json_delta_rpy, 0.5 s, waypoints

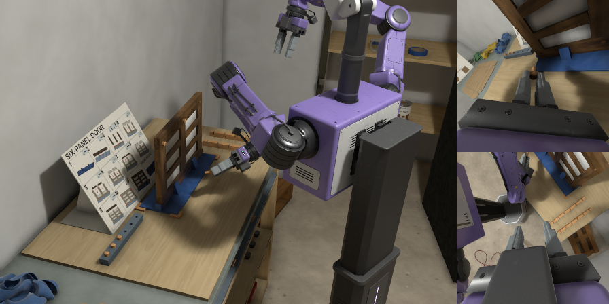R 401 -122 1345, 0 34 -94, 100 0 0, 40. L 399 187 989, 34 86 -37, 52 -50 -69, 14. Base. Camera -711 1219 1924, 62 -61 -49, -69 -72 3

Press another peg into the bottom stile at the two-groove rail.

{"right": {"position": {"x": 0.1, "y": 0.4, "z": -0.2}, "rotation": {"roll": -0.1, "pitch": 0.1, "yaw": 0.0}}, "left": {"position": {"x": 105.4, "y": -37.6, "z": -79.9}, "rotation": {"roll": -1.1, "pitch": -15.4, "yaw": -22.3}, "grip": 0.00}}
